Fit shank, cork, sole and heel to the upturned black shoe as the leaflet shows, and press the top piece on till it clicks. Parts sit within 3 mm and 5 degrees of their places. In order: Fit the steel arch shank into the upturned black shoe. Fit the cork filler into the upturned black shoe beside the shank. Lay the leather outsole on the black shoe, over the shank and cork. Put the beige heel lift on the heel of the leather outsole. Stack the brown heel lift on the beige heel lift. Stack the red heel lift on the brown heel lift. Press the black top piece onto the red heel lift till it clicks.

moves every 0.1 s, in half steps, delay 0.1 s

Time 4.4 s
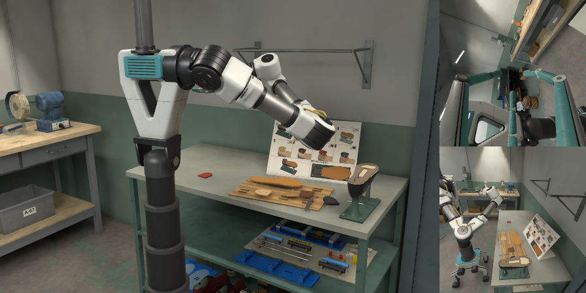C516 R475555647406529515525593474058t500465700i530517700m469518699e572577564

R533618533498520458500
R539618529498520458500
R547616526498520458500
R551614522498518458500
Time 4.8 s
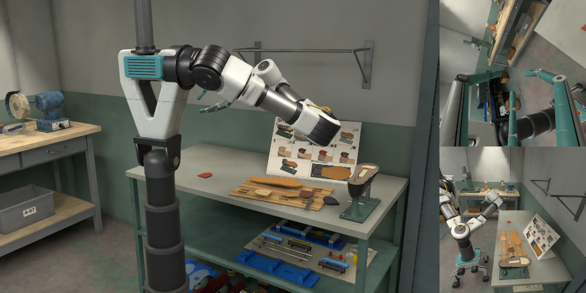C516 R483577654418551525543585468058t500465700i530517700m469518699e575573560

R559610516498516458500
R564608512498514458500
R570606507498514458500
R574604503498514458500
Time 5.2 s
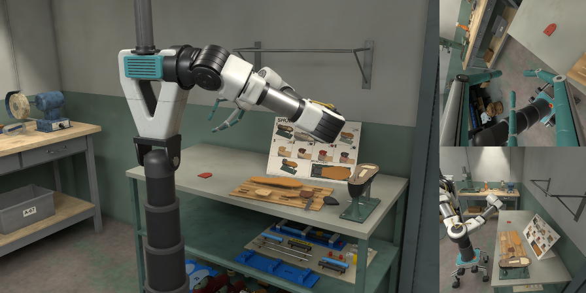C516 R495598657435569531559572463058t500465700i530517700m469518699e577570556

R578600497497514460500
R582596493497512460500
R586594489497510460500
R591590485497510460500
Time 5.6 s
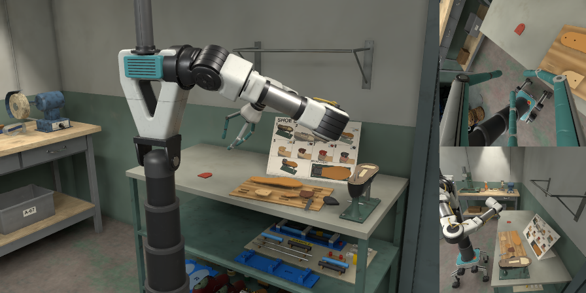C516 R511616656455582534571557458058t500465700i530517700m469518699e578567551

R595586479497508460500
R597580476497508460500
R599576472497506460500
R601572470497506460500
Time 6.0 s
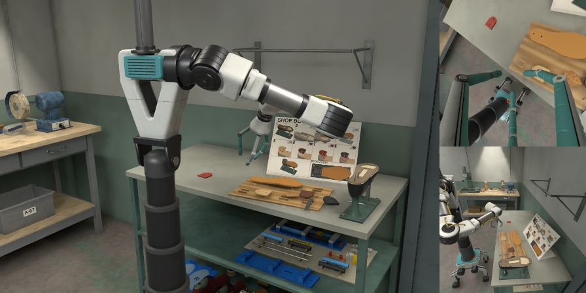C516 R529631653476591535580539454058t500465700i530517700m469518699e579564545

R605566466497506460500
R605562462497504460500
R608556458495502460500
R608552454495502460500
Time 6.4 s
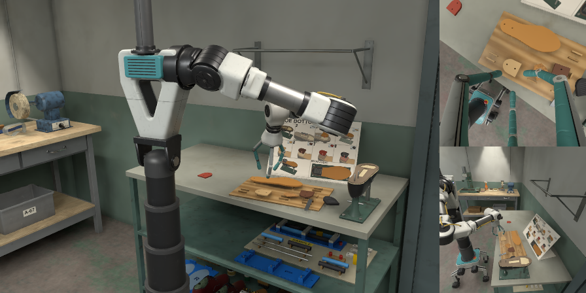C516 R549643647499594534585519451058t500465700i530517700m469518699e580561540

R610546452495500460500
R610542448495500460500
R602534448495498464500
R592526453495498468500
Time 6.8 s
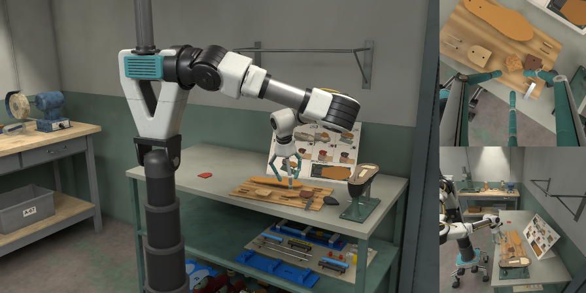C516 R570650639520593532587498451058t500465700i530517700m469518699e580556534

R572518461497498474500
R551512470497500480500
R531506481499500486500
hold
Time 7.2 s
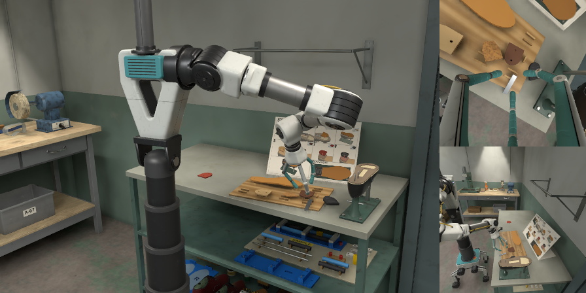C516 R582653633531590531587486452058t500465700i530517700m469518699e580554531

hold
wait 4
R496496500
R494494500
hold
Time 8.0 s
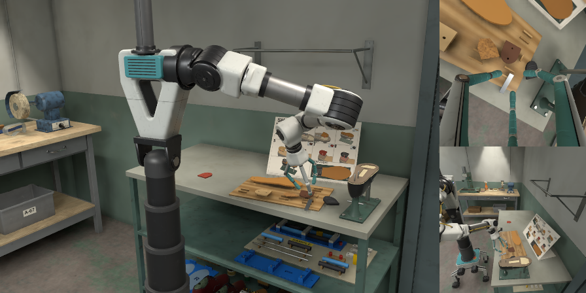C516 R582653633533589531586485452058t500465700i530517700m469518699e580554531

hold
hold
R496502492
R495508482500500502500
R493512470500500504500
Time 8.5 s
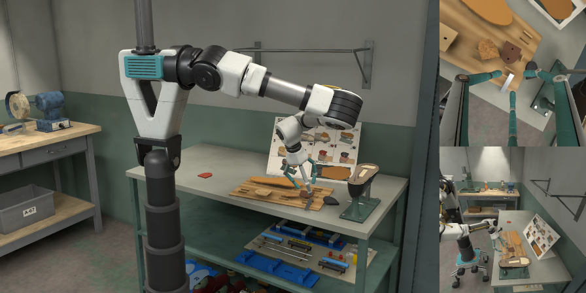C516 R582653632533589531586485452058t500465700i530517700m469518699e580554530

R493514462500500504500
R493512464500500504500
R495508472
R495502484
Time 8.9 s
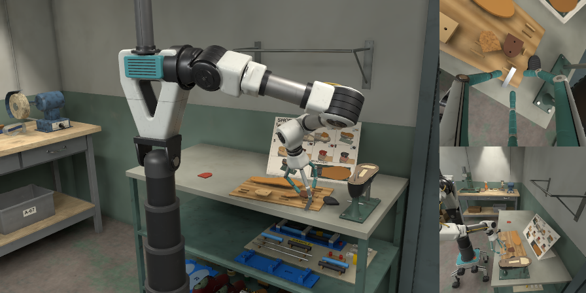C516 R581656627530590530587487452058t500465700i530517700m469518699e580550527

hold
hold
R498498498
hold
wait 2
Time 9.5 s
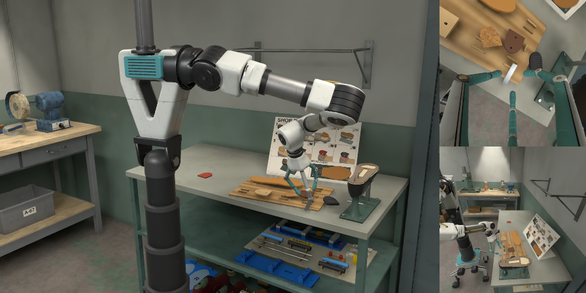C516 R581656625530590530587487452058t500465700i530517700m469518699e580550526

R502508502496498508500t500503500i497498500m502499500
R508518506493498516500t500509500i492496500m507496500
R514530511491496526500t500512500i490494500m510494500
R518534513491496532500t500503499i497498499m503498499
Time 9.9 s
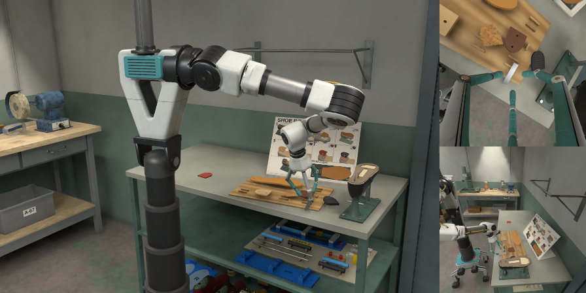C516 R582660626523593527588492453042t500473700i523514700m476514699e580551528

R518538513493496530500t500507498i491495498m509495498
R514538511495498522500t500502500i498499500m503498500
R508534508t500504499i495497499m504498499
R502526504t500499501i502501501m499501501
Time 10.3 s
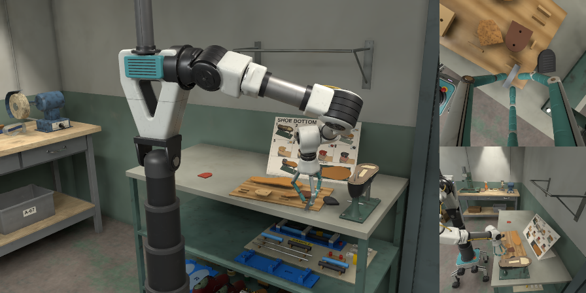C516 R584667627509597524589503455031t500478699i518511699m481511699e580555531

hold
Rt500499501i502501501
hold
Rt500503500i498499500m501499501
Rt500505500i496498500m503498501
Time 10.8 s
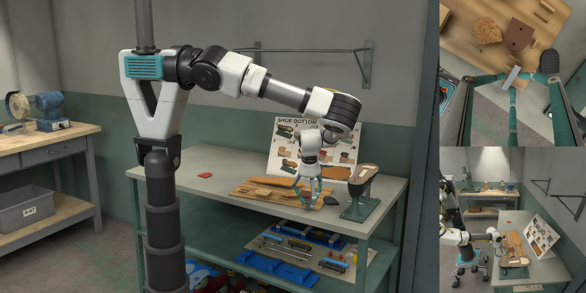C516 R584669628509597524589503455033t500477699i519511700m481511699e579556531

Rt500505500
Rt500505500i496498500m505497500
Rt500505500i496497500m505497500
Rt500505500i496497500m505497500
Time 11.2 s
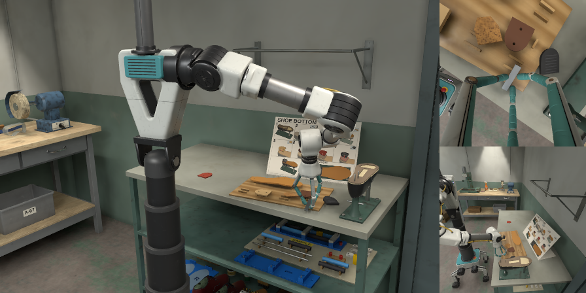C516 R584669628509597524589503455022t500484699i515509699m485509700e579556531

Rt500499500i496497500m505497500
Rt500499500i495497500m505497500
Ri495497500m505497500
Ri495497500m505496500
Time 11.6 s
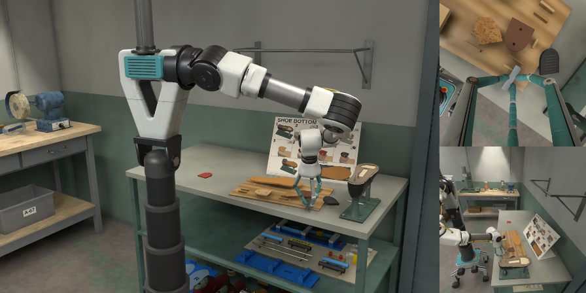C516 R584668628509597524589503455015t500484700i510507700m490507700e579556531

Ri495496499m505496499
R496500500i495496499m506496499
Ri495496499m505496499
Rt500505498i496497498m504496498
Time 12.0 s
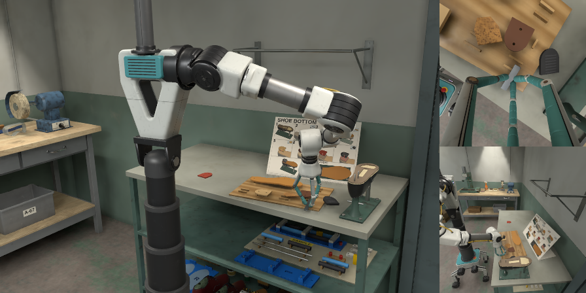C516 R584668627509597524589503455008t500483700i506504700m495504700e579556531

Rt500510497i491494495m509493495
Rt500514495i486491492m515490492
Ri485491493
Rm515490493
R496498500
R496492500
R498484500
R498474500
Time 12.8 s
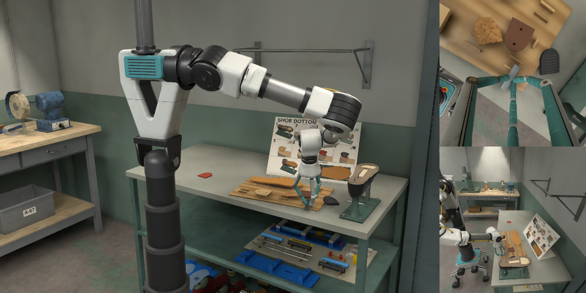C516 R584668628509597524589503455005t500486699i504504699m496504699e579556531

R498466500
R496472500
hold
hold
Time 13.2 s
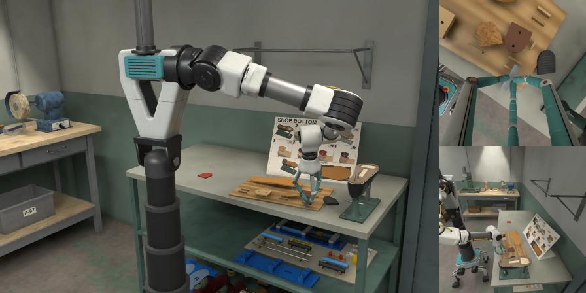C516 R584664628509597524589503455005t500486699i504504699m496504699e580554530

hold
R498484498
R500468498502500496500
R504446498505502486500
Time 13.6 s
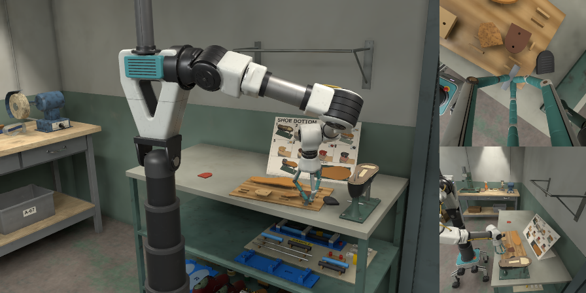C516 R585662628509597524589503455005t500486699i504504699m496504699e580553530

R506434498509504476500
R512430496511506464500
R516434495514508458500
R524438497514508456500
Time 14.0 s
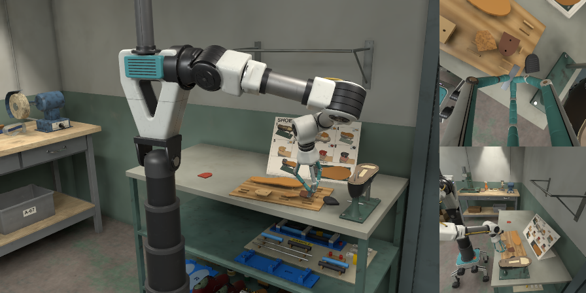C516 R588651628526592530587490452005t500486699i504504699m496504699e581546526

R534436497514510456500
R552428498511510464500
R570420499507510474500
R586418499498510492500
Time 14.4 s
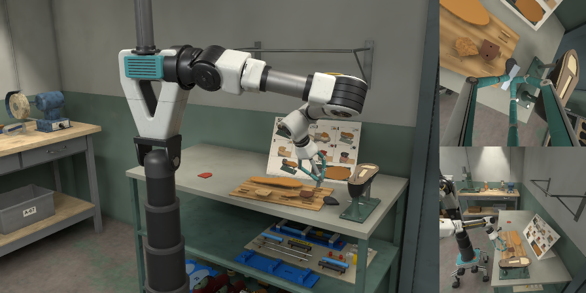C516 R598639628547582534581476446005t500486699i504504699m496504699e581542524

R590426499490510510500
R584438501483508525500
R574450503481506535500
R564460502480504541500
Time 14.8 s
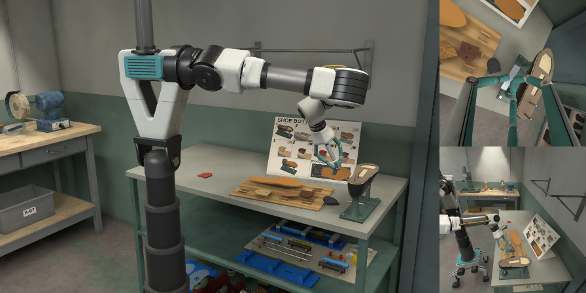C516 R612629627540589524580479444005t500486699i504504699m496504699e581538524

R560466504480502543500
R564470504482502543500
R568474505482502541500
R576484501487504534500e511534578
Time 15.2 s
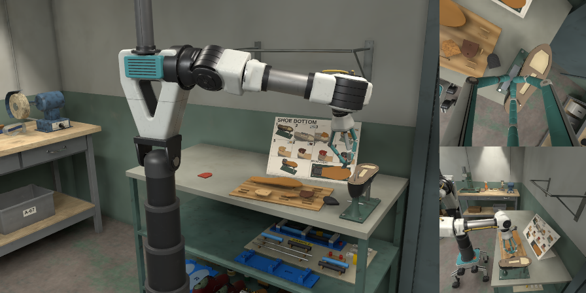C516 R622624627516598513583494444000t500491697i504500698m496500699e583544533

R578496499491504524500i486494494
R564518496
R540528497498502504500t500498503i498501502m502501501
R518524497
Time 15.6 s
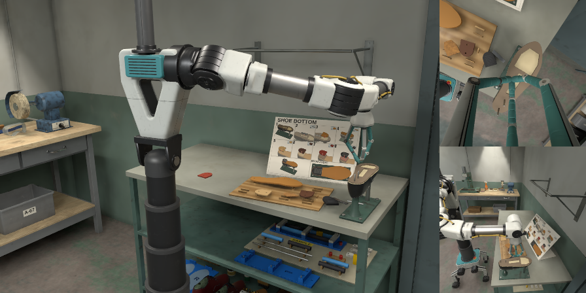C516 R633627627505600509582501443000t500491697i504500699m496500699e584548543

Rt500500502i498501501
Rt500504500
Rt500505500
R496492500t500499500i504503499m497503499
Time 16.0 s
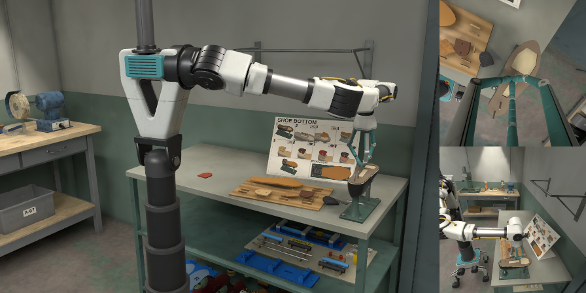C516 R634628627505600508582500443000t500492700i505502701m495502701e584549544

R494484500500504500500t500492500i509506499m492506499
R492474502502510500500t500487500i513508499m487508499
R484466505504520498500t500484500i515509500m485509500
R476464509506530494500t500483500i515509500m484509500
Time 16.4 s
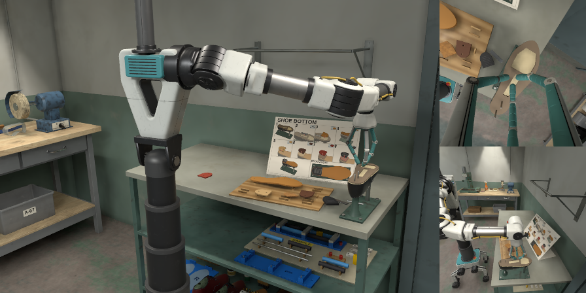C516 R634625627506599509579501439029t500479700i518510699m482510700e584548543

R470470513510538488500t500486500i513507500m487508500
R467478515515540483500m492505500
R468484513517540481500
R468488513519538479500i501501500
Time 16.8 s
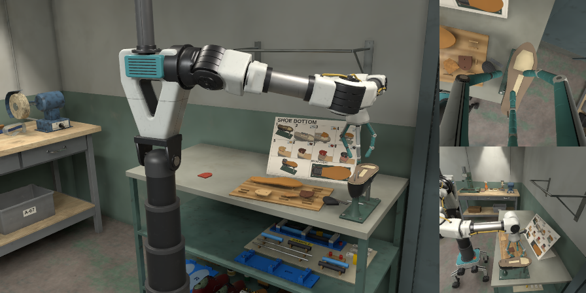C516 R630621630517598514563500423057t500465700i530517700m470518700e584545537

R470494511521538481500
R470496513525536481500
R472500511527536483500
R472500511527536483500
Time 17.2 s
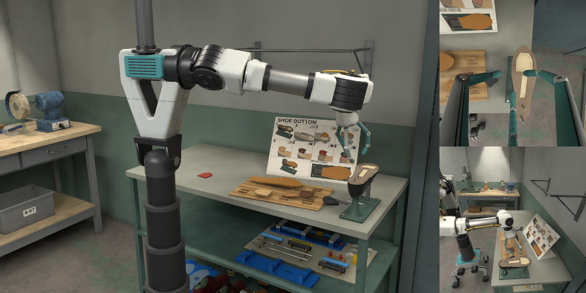C516 R626621632532592521545505411058t500465700i531518700m470518700e583542531

R472504511527536485500
R472504511528536487500
R472508511530536491500
R472508509532536493500
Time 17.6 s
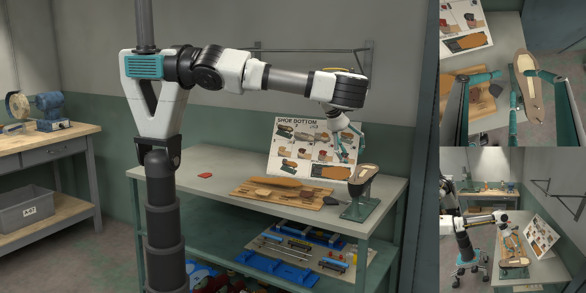C516 R623621635544585528526517405058t500465700i531518700m470518700e582540528

R474510509532536495500
R476512511532534497500
R478514511530536503500
R478516511530536509500
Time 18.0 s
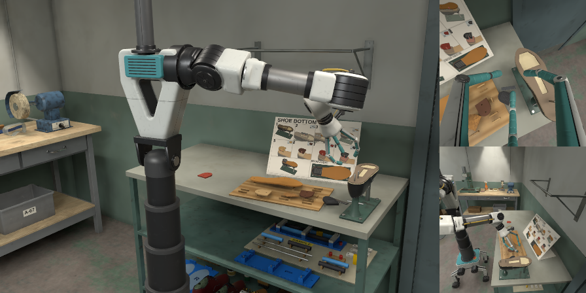C516 R619623637551579533507535407058t500465700i531518700m470518700e582542527

R480516509528536513500
R480518509527536515500
R482520509525536517500
R482524507525536517500
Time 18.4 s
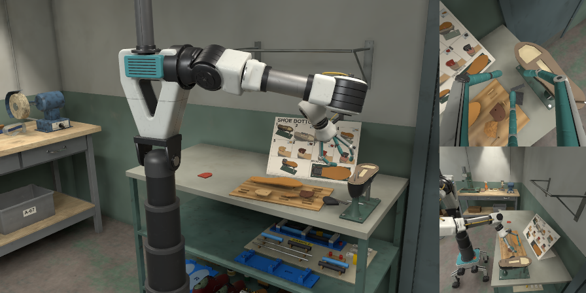C516 R617627639552578535483549414058t500465700i531518700m470518700e581545528

R484524507525536517500
R484526507525536517500
R486530507525536517500
R488534506525536517500
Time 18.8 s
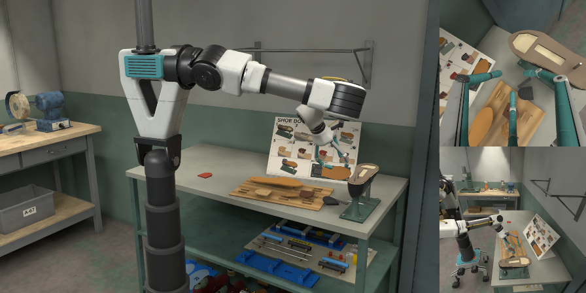C516 R614632640551578535461558429058t500465700i531518700m470518700e581549529

R490540506523536521500
R492546506515534523500
R496560506499526526500
R498574506485516529500
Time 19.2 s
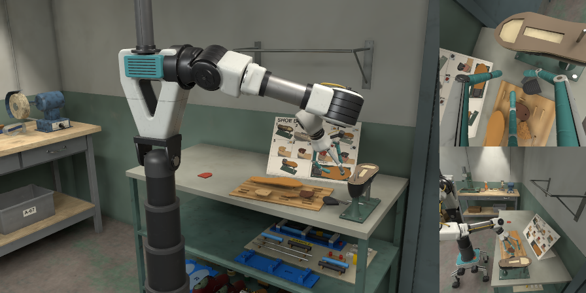C516 R613640641548582533440557444058t500465700i531518700m470518700e580555532

R500580506477508531500
R502574504477502527500
R500560502483500519500
R498540500490500512500
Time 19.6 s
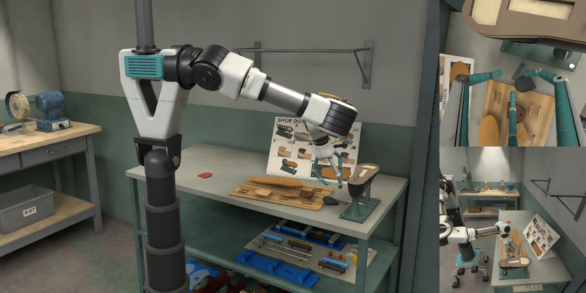C516 R613654641534592520430539440058t500465700i531518700m470518700e579563541

R496522500
hold
hold
hold
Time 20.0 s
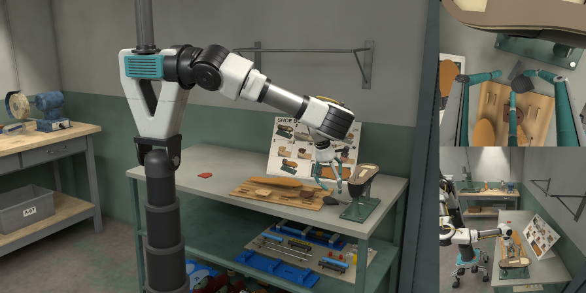C516 R613657641532593518429536439058t500465700i531518700m470518700e578565542

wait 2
R494502500
R492506500502502502500
R490510502
R490508502502502502500
R490504502
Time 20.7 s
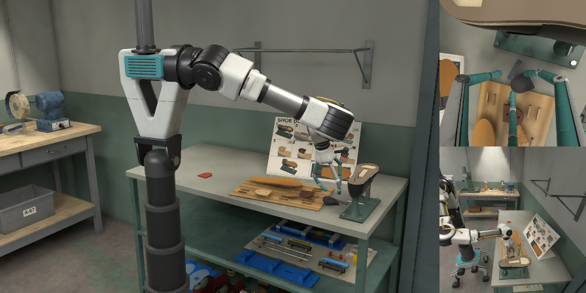C516 R612659641532593518429536440058t500465700i531518700m470518700e578566543

hold
hold
hold
hold
R498496500500502500500
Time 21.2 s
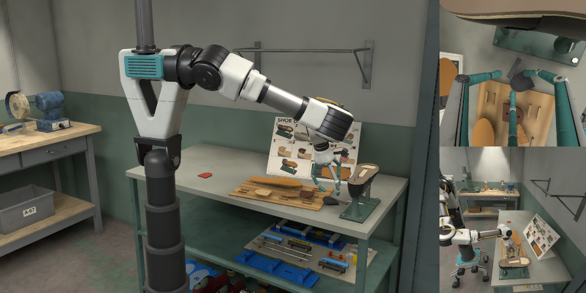C516 R611659642531593519428536440058t500465700i531518700m470518700e578566543

hold
hold
hold
R492494502498494498500t500498500i502501500m498501500
R486492505496488498500t500492500i507504500m493504500
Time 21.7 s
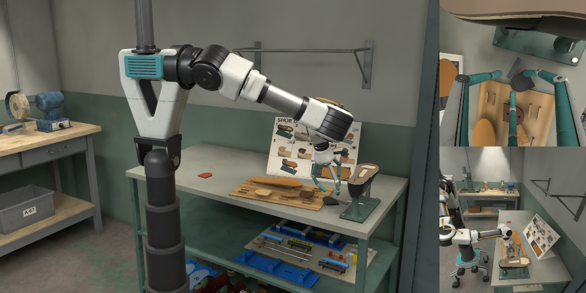C516 R611659642531593518428536441058t500465700i531518700m470518700e578566543

R482488509492476496500t500491500i508504500m492504500
R480488511488466494500
R480488511486458491500
R480488511486456491500
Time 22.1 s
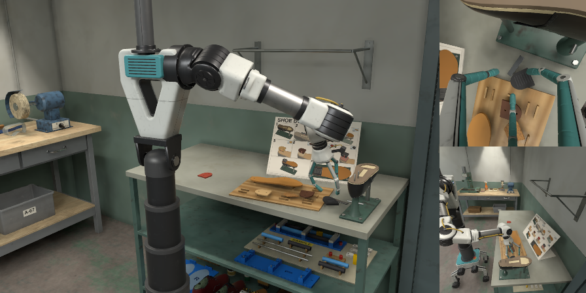C516 R609658643531593518438535429075t500456700i538522700m462522700e578566544

R480488509486454491500
R482488507488454494500
R482490505488454494500
R484490505488456494500
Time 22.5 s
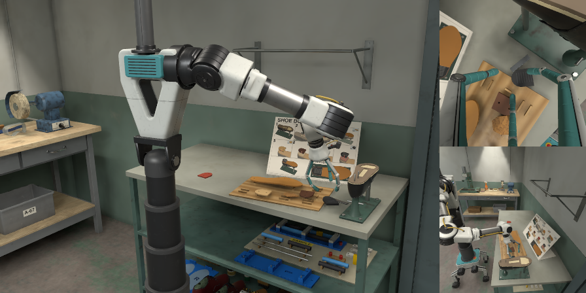C516 R606657645530593519461531413076t500456700i538522700m462522700e579564545

R482492505486454493500
R482492505486454491500
R482492503488454492500
R482492501488456492500
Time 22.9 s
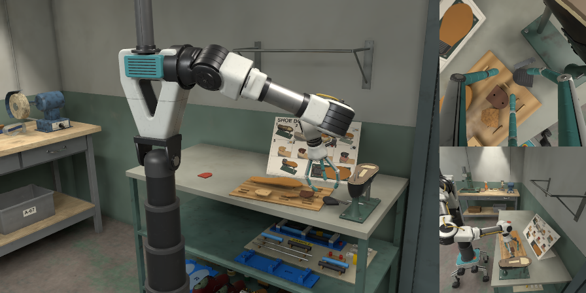C516 R603656646529593520488525404076t500456700i538522700m462522700e579563545

R482494499488456494500
R482494499488456494500
R482498497488454492500
R484498493488454492500
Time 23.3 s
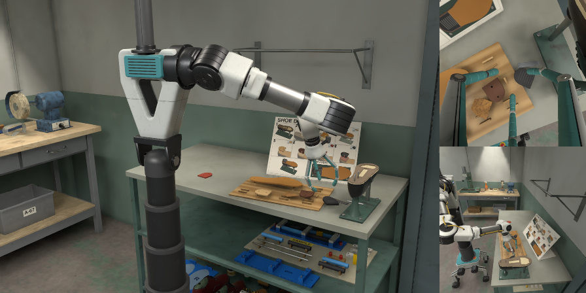C516 R600655646528594521514518403076t500456700i538522700m462522700e580561545

R486500491488454492500
R490502488488456492500
R495504486488454492500
R499504484488454492500
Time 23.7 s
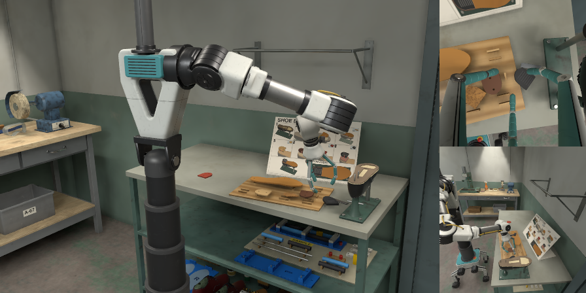C516 R599656645527594522541510409076t500456700i538522700m462522700e580560543

R503502484490454492500
R505502484490456492500
R507500484490456492500
R507500484490454492500
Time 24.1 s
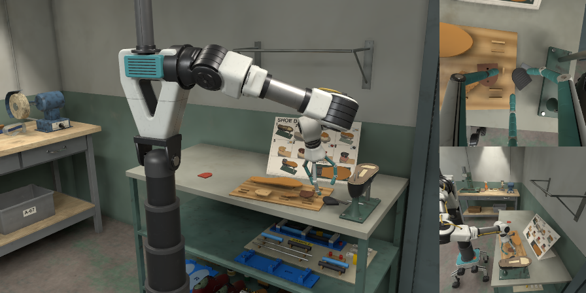C516 R600657642525594524564502423076t500456700i538522700m462522700e581557541

R511498484490454490500
R513498484490454490500
R513498484488456490500
R515498485488456490500
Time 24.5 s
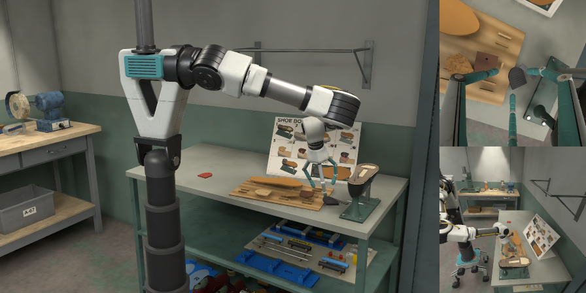C516 R602657640524594525582494443076t500456700i538522700m462522700e581555539

R515496485490462490500
R513496486492470492500
R508496490496482496500
hold
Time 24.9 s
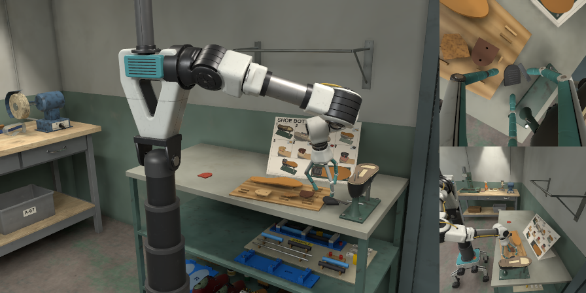C516 R604657637524594525592486463076t500456700i538522700m462522700e582553537

hold
hold
hold
R502504502496500508500t500501500i499500500m501500500
R506510506491500518500t500505499i494497499m506497499
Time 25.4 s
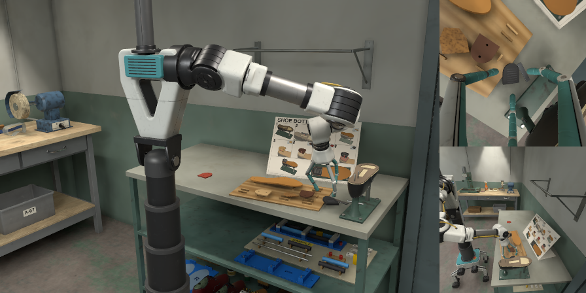C516 R605657637523594525593486465076t500456700i538522700m462522700e582553537

R512516508485498527500t500502500i498499500m502499500
R514520511483498535500t500503500i497498500m503498500
R516522511481496539500t500508499i492495499m508495499
R514524513483498539500t500503500i496498500m504498500
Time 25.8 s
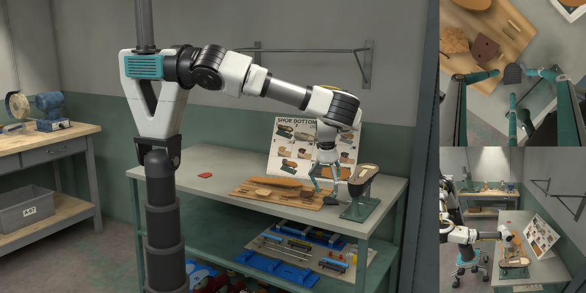C516 R606661638507598516594498466067t500460700i535520699m465520699e581558546

R510528510485498531500t500499500i501501500m498501500
R508532510489498524500i505503501m495503501
R504530506
R502524502t500499500
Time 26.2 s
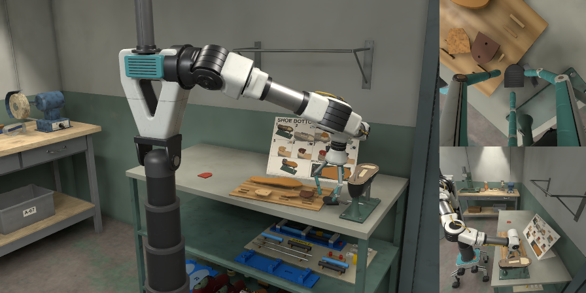C516 R608666639489599508593513467066t500461699i534519699m466520699e579565558

hold
R498504498
hold
Rt500503500i497499500m503499500
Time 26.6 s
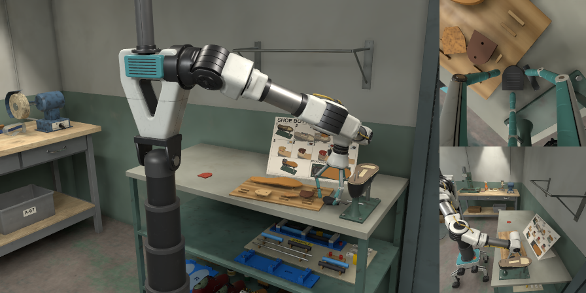C516 R608669639488599507593514467067t500460699i534520700m466520700e579566559

Rt500505500i496498500m505497500
Ri496497500
Rt500505500i496497500m504497500
Rt500505500i496497500m505497500
